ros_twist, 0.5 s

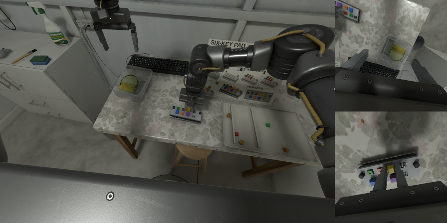R 517 -66 53, 0 0 -100, -16 -99 0, 21. L 588 235 325, 0 0 -100, 0 100 0, 110. Base. Camera 121 7 601, 56 5 -83, 10 -100 0

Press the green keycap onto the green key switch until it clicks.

right_twist: {linear: {x: 0.000, y: -0.010, z: 0.053}, angular: {x: 0.00, y: 0.00, z: 0.00}}
right_gripper: {position: 0.023}
left_twist: {linear: {x: 0.000, y: 0.000, z: 0.000}, angular: {x: 0.00, y: 0.00, z: 0.00}}
left_gripper: {position: 0.110}
cmd_vel: {linear: {x: 0.000, y: 0.000}, angular: {z: 0.000}}
